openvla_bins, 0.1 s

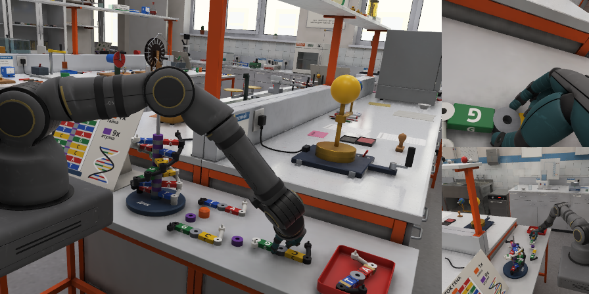R 148 244 917, -30 76 58, 82 -10 56, 21, tips 13 16 104, 13 62 105, 6 37 62. Base. Camera 487, 7 -96 -27

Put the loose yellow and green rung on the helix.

128 128 128 128 128 128 50 128 129 128 128 127 128 128 128 128 128 128 128
